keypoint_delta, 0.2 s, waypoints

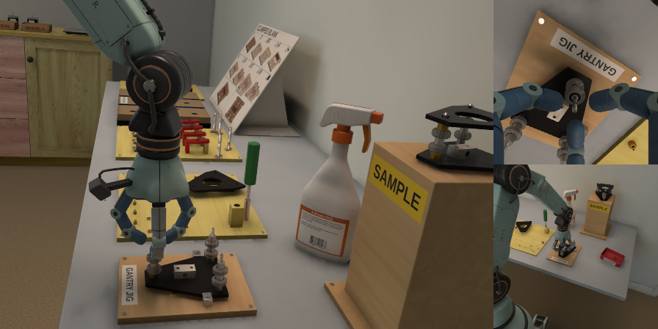R -100 375 632, 0 100 0, -25 0 97, 28, tips 0 -22 132, 19 11 132, -19 11 133. Base. Camera 440, 3 34 94, 99 -10 0

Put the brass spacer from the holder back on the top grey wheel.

R503483523496500499503500501t500500500i500499500m500499500 B500500500
